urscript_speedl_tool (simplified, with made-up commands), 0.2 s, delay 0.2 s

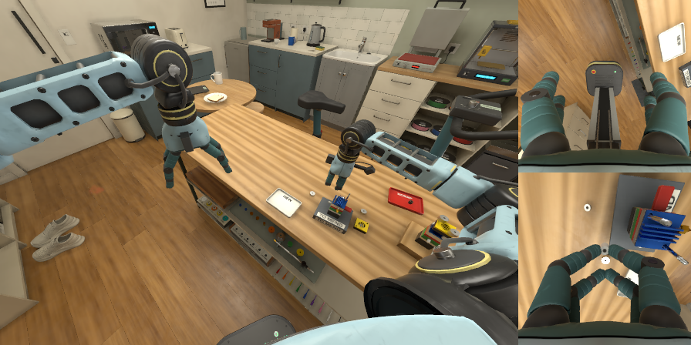R 273 497 431, 0 100 5, -46 5 -89, 6, tips 19 -11 131, 19 12 130, -19 7 129, -19 -5 128. L -143 295 297, 0 100 0, 94 0 35, 112, tips 19 66 131, 19 -66 131, -19 -66 131, -19 66 131. Base. Camera 607, 0 71 70, 100 0 0

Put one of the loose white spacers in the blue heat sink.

right: speedl(in_tool([0.001, 0.094, -0.041, 0.02, -0.02, -0.02]), a=5)
right: rq_move(255)
right: set_thumb([0.000, 0.000, 0.000])
right: set_index([0.000, 0.003, 0.005])
right: set_middle([0.000, 0.000, 0.000])
right: set_ring([0.000, 0.000, 0.000])
left: speedl(in_tool([0.000, 0.000, 0.000, 0.00, 0.00, 0.00]), a=5)
left: rq_move(0)
left: set_thumb([0.000, 0.000, 0.000])
left: set_index([0.000, 0.000, 0.000])
left: set_middle([0.000, 0.000, 0.000])
left: set_ring([0.000, 0.000, 0.000])
set_base([0.000, 0.000, 0.00])
